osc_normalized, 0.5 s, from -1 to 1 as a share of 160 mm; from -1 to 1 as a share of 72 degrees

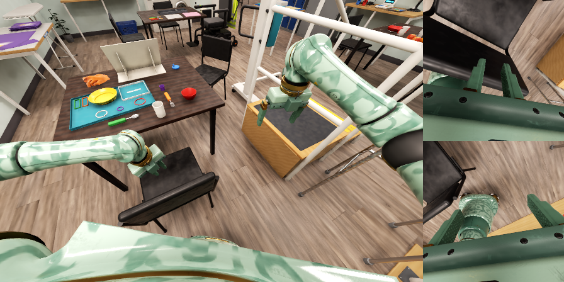R 521 -163 309, -1 -1 -100, 25 -97 0, 110. L 355 257 135, 16 -11 -98, 76 -61 19, 28. Base. Head 8 52. Camera 128 11 660, 61 9 -79, 14 -99 0

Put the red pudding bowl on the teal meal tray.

[0.000, 0.000, 0.000, 0.000, 0.000, 0.000, -1.00, 0.000, 0.000, 0.000, 0.000, 0.000, 0.000, 0.49, 0.462, -0.569, 0.123, 0.000, 0.000]
